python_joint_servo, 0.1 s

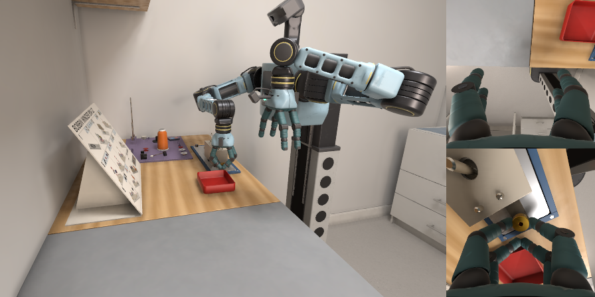R joints 70 10 -89 104 -110 92 122, 338 50 34, -1 0 -100, -88 48 0, 19, tips 19 -17 130, 19 18 130, -19 6 126, -19 -6 127. L joints 97 103 -75 138 -74 106 -54, 285 361 219, 0 0 -100, 0 -100 0, 112, tips 19 66 131, 19 -66 131, -19 -66 131, -19 66 131. Torso joints 679. Base. Camera 658 1001 406, -30 -91 -29, -95 31 2
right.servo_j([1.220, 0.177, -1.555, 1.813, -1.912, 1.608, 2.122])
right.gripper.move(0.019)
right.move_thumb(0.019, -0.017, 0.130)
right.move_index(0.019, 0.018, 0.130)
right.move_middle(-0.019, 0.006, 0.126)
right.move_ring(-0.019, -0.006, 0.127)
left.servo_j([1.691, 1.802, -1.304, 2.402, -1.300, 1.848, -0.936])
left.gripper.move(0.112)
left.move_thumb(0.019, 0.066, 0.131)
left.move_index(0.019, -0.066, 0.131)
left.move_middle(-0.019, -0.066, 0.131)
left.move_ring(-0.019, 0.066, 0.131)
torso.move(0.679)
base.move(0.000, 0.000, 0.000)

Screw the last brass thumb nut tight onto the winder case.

right.servo_j([1.252, 0.168, -1.586, 1.822, -1.886, 1.585, 1.798])
right.gripper.move(0.022)
right.move_thumb(0.019, -0.020, 0.130)
right.move_index(0.019, 0.020, 0.130)
right.move_middle(-0.019, 0.012, 0.128)
right.move_ring(-0.019, -0.012, 0.129)
